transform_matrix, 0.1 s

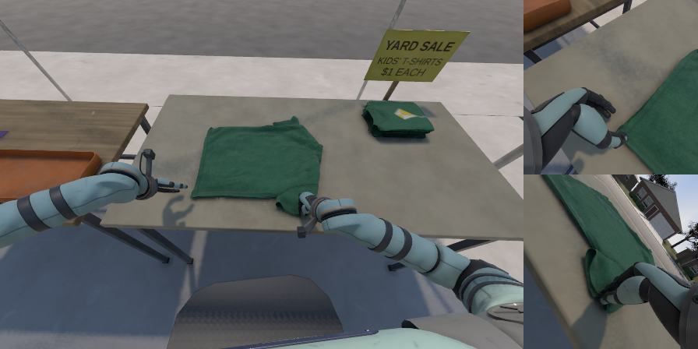R 366 -167 14, 1 0 -100, 99 13 1, 0, tips 13 34 106, 18 43 106, 3 40 106. L 464 214 55, 24 -71 -66, -35 -70 62, 37, tips 13 -14 104, 17 -64 105, 3 -65 105. Base. Head -6 49. Camera 124 -7 577, 57 -7 -82, -10 -100 1
right matrix: -0.135 0.991 0.006 0.366 0.991 0.135 -0.004 -0.167 -0.005 0.005 -1.000 0.014; gripper: 0.000; thumb: 0.013 0.034 0.106; index: 0.018 0.043 0.106; middle: 0.003 0.040 0.106
left matrix: 0.902 -0.355 0.245 0.464 -0.082 -0.699 -0.711 0.214 0.423 0.621 -0.660 0.055; gripper: 0.037; thumb: 0.013 -0.014 0.104; index: 0.017 -0.064 0.105; middle: 0.003 -0.065 0.105
base: 0.000 0.000 0.000
head: -0.098 0.849

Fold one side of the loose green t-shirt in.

right matrix: -0.135 0.991 0.003 0.365 0.991 0.135 -0.003 -0.167 -0.003 0.003 -1.000 0.012; thumb: 0.019 0.077 0.080; index: 0.015 0.016 0.090; middle: 0.005 0.025 0.097
left matrix: 0.871 -0.454 0.186 0.464 -0.213 -0.692 -0.690 0.213 0.442 0.561 -0.700 0.062; index: 0.018 -0.064 0.105
head: -0.100 0.848
